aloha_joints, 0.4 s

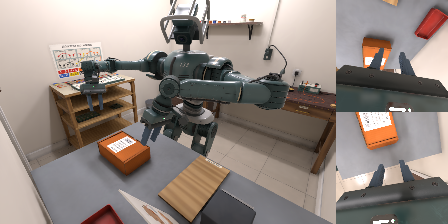R joints 85 60 -76 106 -83 76 -45, 482 -213 200, 19 37 -91, 98 -3 19, 40. L joints 99 56 -92 111 -88 72 -30, 482 193 203, 26 -25 -93, 96 12 24, 40. Torso joints 427. Base. Camera 788 576 551, -65 -62 -44, -69 73 0
[1.723, 0.984, -1.610, 1.929, -1.534, 1.260, -0.530, 0.36, 1.479, 1.045, -1.333, 1.847, -1.445, 1.332, -0.787, 0.36, 0.427, 0.000, 0.000, 0.000]

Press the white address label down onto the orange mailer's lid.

[1.722, 0.983, -1.611, 1.928, -1.535, 1.259, -0.529, 0.36, 1.486, 1.051, -1.332, 1.849, -1.459, 1.345, -0.788, 0.36, 0.427, 0.000, 0.000, -0.001]
